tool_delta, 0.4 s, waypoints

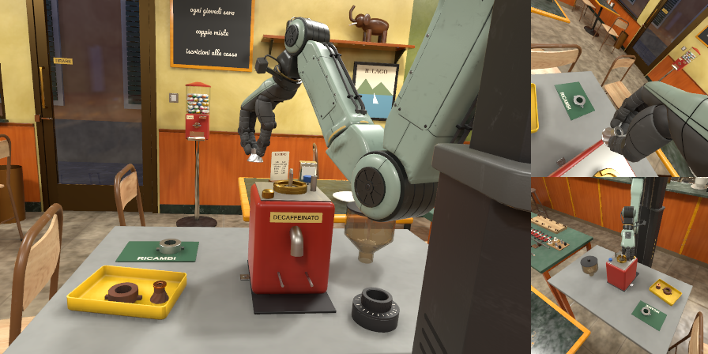R -16 107 819, -1 100 1, -59 -1 81, 13, tips 20 40 148, 31 72 150, 8 72 150, -13 51 67. Camera 418, 1 21 98, 100 -5 0

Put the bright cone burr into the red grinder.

R454440489502500498488t501512496i499495498m500493497r500500500
